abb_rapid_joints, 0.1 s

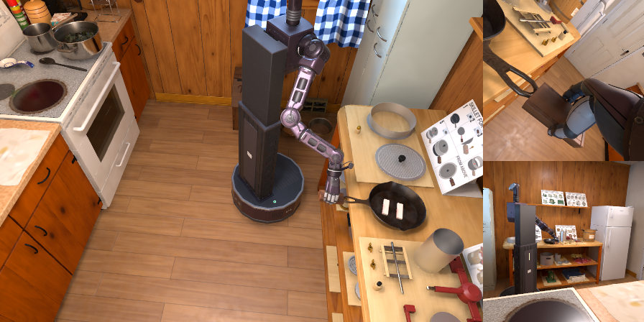R joints -47 16 65 82 14 -63 71, -112 -594 71, -3 3 -100, -59 -81 -1, 46, tips 12 8 105, 18 66 105, 3 66 105, -11 66 102, -23 65 92. Torso joints 803. Base. Camera -918 -1077 1352, 35 54 -77, 84 -54 0
MoveAbsJ [-47.2,16.2,64.8,82.4,13.6,-63.3,71.1], vmax, fine, tool0;
g_MoveTo 45.9;
Set_thumb [12.3,7.7,104.7];
Set_index [17.6,66.2,105.2];
Set_middle [3.2,66.2,105.0];
Set_ring [-10.8,65.6,102.1];
Set_little [-23.2,64.7,91.6];
Set_torso [802.8];
Set_base [0.0,0.0,0.0];

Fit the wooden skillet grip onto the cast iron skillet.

MoveAbsJ [-45.0,18.9,64.1,80.1,12.6,-64.3,71.6], vmax, fine, tool0;
g_MoveTo 31.1;
Set_thumb [11.5,46.7,93.7];
Set_index [17.3,45.0,100.1];
Set_middle [4.0,55.9,102.2];
Set_ring [-10.5,59.9,101.7];
Set_little [-24.2,61.7,91.6];
